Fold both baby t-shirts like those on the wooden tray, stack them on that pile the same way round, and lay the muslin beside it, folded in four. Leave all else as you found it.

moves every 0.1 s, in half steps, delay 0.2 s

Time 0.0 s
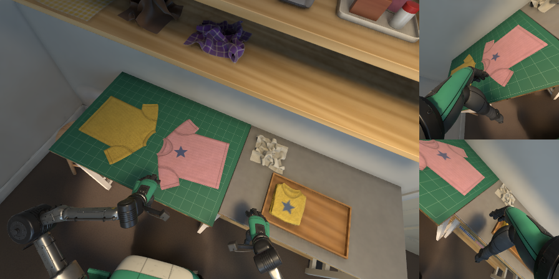C560 R561715271500600500518500598096t515488623i521606624m504606625r487607622l472604602e597694176 L466710300500600501482500402096t515512623i521394624m504394625r487393622l472396602e381689270

hold
B500502500
B502507499
B503514497
B505521495
B507528494
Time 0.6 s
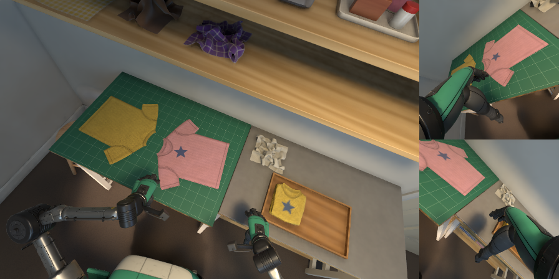C560 R560715271499600500518500598096t515488623i521606624m504606625r487607622l472604602e596694176 L465710301499600501481501402096t515512623i521394624m504394625r487393622l472396602e380689271

R497498501 B509535492
B510541491
L497500501 B511547490
B512552489
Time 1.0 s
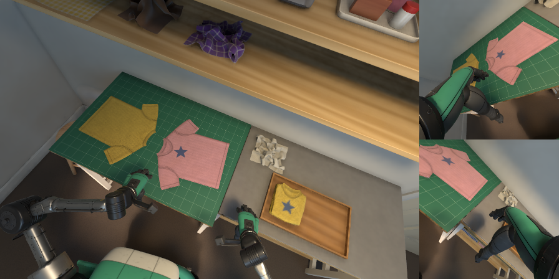C560 R550716275499600500520500598096t515488623i521606624m504606625r487607622l472604602e585694179 L456710306499600501479500402096t515512623i521394624m504394625r487393622l472396602e371689277

B514557487
B515561487
B516565486
B517567486
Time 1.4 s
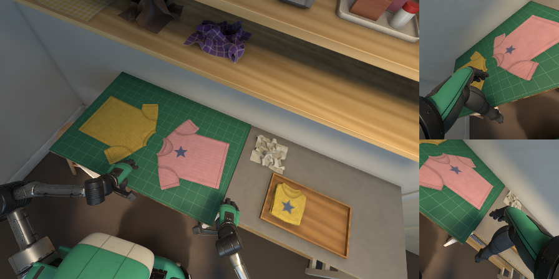C560 R532715282499600500524500597096t515488623i521606624m504606625r487607622l472604602e565694184 L439710316499600501476500403096t515512623i521394624m504394625r487393622l472396602e354689290

B517570485
B517571485
B518572484
B518572484
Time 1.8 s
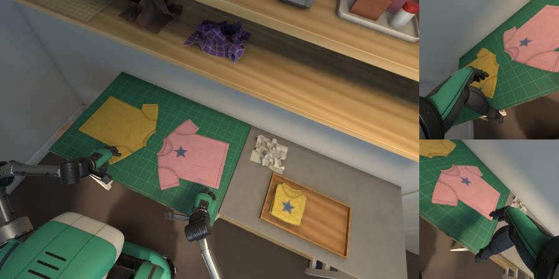C560 R510716292499600500528500596096t515488623i521606624m504606625r487607622l472604602e539694193 L418710330499600501472500404096t515512623i521394624m504394625r487393622l472396602e333689307

B518572484
B517570485
B516568485
B516565486
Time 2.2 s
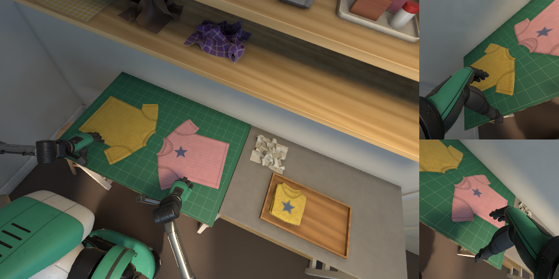C560 R487715303500600500532500595096t515488623i521606624m504606625r487607622l472604602e511694202 L397710346500600501467500405096t515512623i521394624m504394625r487393622l472396602e311689326

B515562487
B514558488
B513553489
B512547490
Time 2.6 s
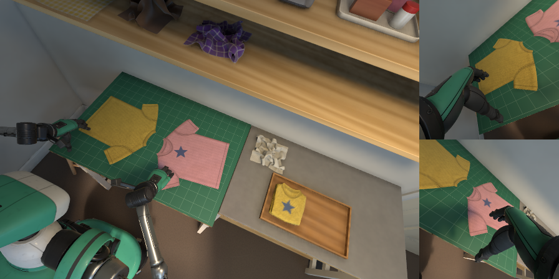C560 R466715314500600500536500593096t515488623i521606624m504606625r487607622l472604602e486693213 L378710360500600500464500407096t515512623i521394624m504394625r487393622l472396602e291689344

B510542491
B508536492
B507529493
B505522495
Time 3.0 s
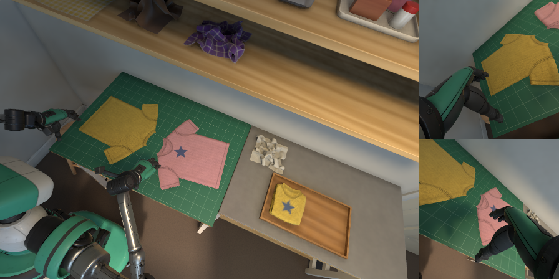C560 R452715323500600500539500592096t515488623i521606624m504606625r487607622l472604602e468693221 L366710371500600500461500408096t515512623i521394624m504394625r487393622l472396602e277689359

B503515497
B502507499
hold
hold
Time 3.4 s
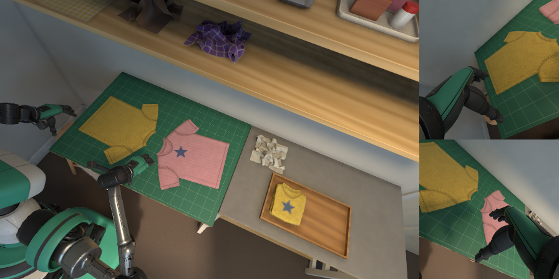C560 R446715326500600500540500592096t515488623i521606624m504606625r487607622l472604602e459693225 L360710376500600500460500408096t515512623i521394624m504394625r487393622l472396602e271689366

hold
hold
hold
hold
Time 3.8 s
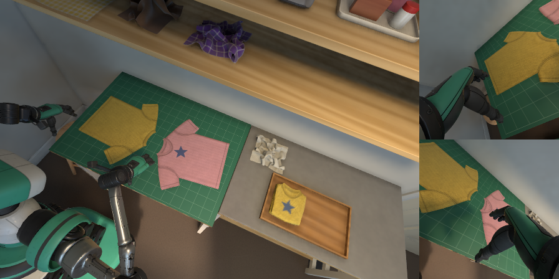C560 R447715326500600500540500592096t515488623i521606624m504606625r487607622l472604602e459693225 L360710376500600501460500408096t515512623i521394624m504394625r487393622l472396602e270689366

hold
R490500508t500502501i500498501m500497500r500497500l500498501 L498502506t500498501i500502501m500503500r500503500l500502501
R479500515t500507502i500496501m500498500r500495500l500496502 L497506512t500493502i500504501m500502500r500506500l500504502
R473500520500498500500t500502501i500498501r500498500l500499500 L496510517500498500500t500498501i500502501m500502500r500502500l500501501
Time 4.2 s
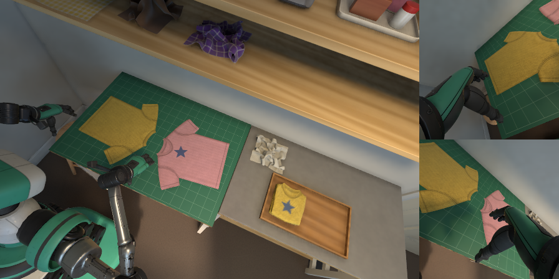C560 R446715326500600500540500592096t515488623i521606624m504606625r487607622l472604602e459694226 L360710376500600501460500408096t515512623i521394624m504394625r487393622l472396602e270689366

R470500524t500505501i500495501m500495500r500495500l500499501 L497510519t500495500i500505500m500505500r500505500l500501501
R468502524500498500500 L497510519500498500500t500497500
R465504525500498500500t500505500i500495500m500495500r500495500l500497502 L496512521500498500500t500495500i500505500m500505500r500505500l500503502
R464504527t500503500i500497500m500495500r500496500 L497516522500498500500i500504500m500505500r500504500l500504502
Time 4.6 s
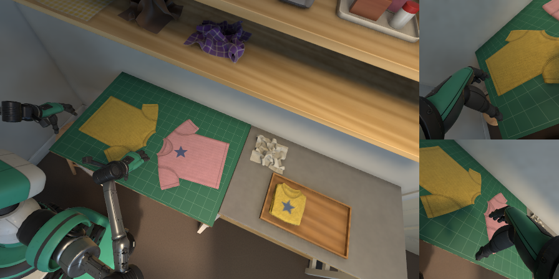C560 R441716331500600500539500592093t515493624i521600626m504602625r488601622l472602603e457685228 L360712380499600501461500408094t515508624i521400625m504398625r488399622l472398604e270691366

R463506528502498501500i500497500m500495500r500495500l500497501 L496516524500498500500i500506500m500505500r500505500l500504502
R462506530i500496500m500495500r500495500l500496502 L496518524501498498500m500505500r500505500
R460508529500498500500t500494499m500495500r500495500l500496502 L496520524499498497500t500498500i500504500r500506500l500504502
R460510529500498500500i500497499m500495500r500496500l501494503 L497520522500498500500t500481502i500512501m500507500l501505502
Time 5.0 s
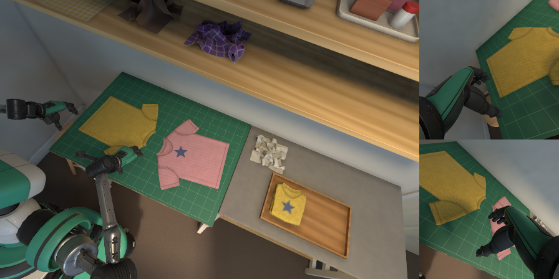C560 R433717337500600500538500593083t515497625i521596626m504596625r488595622l472598606e453675233 L359715385499600500462500407082t515502625i521407625m504405625r488405622l472402606e269693367

R460512529i500497500m500495500r500495500l501497501 L497520522500498500500t500495500i500505500m500504500r500504500l500503501
R463514528501498503500i500496500m500495500r500496500l500496501 L499522521500498500500t500495499m500505500r500503500l500504501
R464514527i500495500m500495500r500495500l500495501 L500524519t500500499i500503500m500503500r500505500l500506501
R465516525502498501500i500496500m500495500r500496500l500494501e489480538 L501526517500498500500t501482499i500512499m500508499
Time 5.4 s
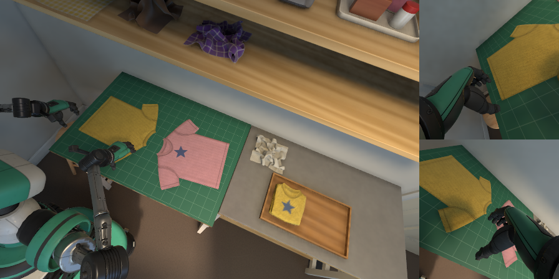C560 R425719343500600500537500593083t515492624i521591625m504589625r488589622l473592608e449666241 L359720390500600500463500407065t515493626i521415626m504411625r488411622l472407608e267695367

R463516524i500496500m500495500r500495500l500493501e497490541 L501526517t500500499i500505500m500504500r500504500l500506501
R466516523i500495500m500496500r500496500e503498543 L503524514t500499499m500505500r500504500
R470518521m500495500r500495500l500495500e506502542 L501526513t500496499i500503500r500506500l500505500
R474520519i500495500m500496500r500496500e509504541 L502526511t501482498i500510499m500505500l500504500
